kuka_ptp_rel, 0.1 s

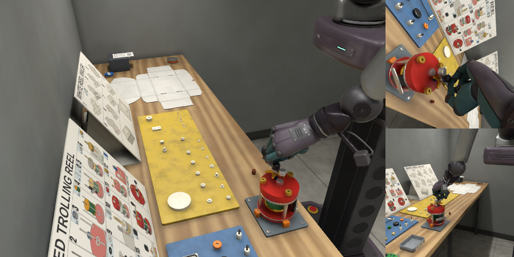R joints -84 69 -23 115 107 -25 -50, 341 203 138, 5 -50 -87, 99 11 0, 0, tips 17 43 104, 19 54 109, 7 44 68, -10 40 61, -21 39 55. Torso joints 887. Base. Camera 628 774 614, -11 -84 -53, -99 15 -3

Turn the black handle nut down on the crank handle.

PTP_REL {A1 0.87, A2 0.64, A3 -1.42, A4 -0.35, A5 -1.75, A6 1.45, A7 0.61}
SET_middle({middle_x 0.0, middle_y 0.0, middle_z -1.0})
SET_little({little_x -0.2, little_y 1.1, little_z -1.3})
SET_base({forward -0.2, left 0.0, turn_left 0.08})
